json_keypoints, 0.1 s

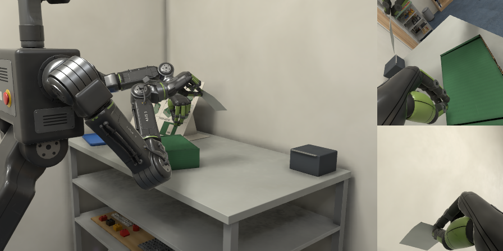R 550 -109 276, 85 -24 -47, 45 -13 88, 0, tips 15 39 124, 17 49 125, 6 45 63, -11 43 56, -22 42 51. L 589 75 131, -1 -2 -100, 11 99 -3, 0, tips 15 -41 124, 24 -50 125, 6 -50 125, -10 -41 60, -22 -40 55. Base. Camera -367 -1146 442, 63 75 -20, 77 -64 0
{"right": {"points": [448.1, -80.3, 331.6, 545.8, -107.5, 266.8, 554.8, -110.1, 284.5], "thumb": [14.7, 39.4, 124.0], "index": [17.0, 49.3, 124.9], "middle": [6.4, 44.7, 62.7], "ring": [-10.5, 43.0, 55.6], "little": [-22.3, 42.2, 50.9]}, "left": {"points": [589.7, 78.2, 251.3, 590.1, 85.2, 131.0, 587.9, 65.3, 131.5], "thumb": [15.2, -41.3, 123.5], "index": [24.0, -50.1, 124.9], "middle": [6.4, -49.7, 124.6], "ring": [-9.8, -41.1, 60.3], "little": [-21.6, -40.4, 55.0]}, "base": [0.0, 0.0, 0.000]}

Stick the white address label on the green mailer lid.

{"right": {"points": [427.5, -40.8, 305.6, 524.5, -70.5, 240.6, 533.4, -73.4, 258.3], "thumb": [17.7, 51.4, 120.0], "index": [18.2, 41.5, 121.9], "middle": [6.4, 44.8, 62.7], "ring": [-10.7, 43.2, 55.2], "little": [-21.9, 42.3, 51.0]}, "left": {"points": [589.9, 77.8, 251.6, 590.3, 85.0, 131.4, 588.1, 65.1, 131.8], "thumb": [15.3, -44.1, 123.4], "index": [23.5, -48.6, 124.3], "middle": [6.3, -48.5, 123.9], "ring": [-9.8, -41.3, 60.1], "little": [-21.2, -40.4, 55.2]}, "base": [0.0, 0.1, 0.000]}
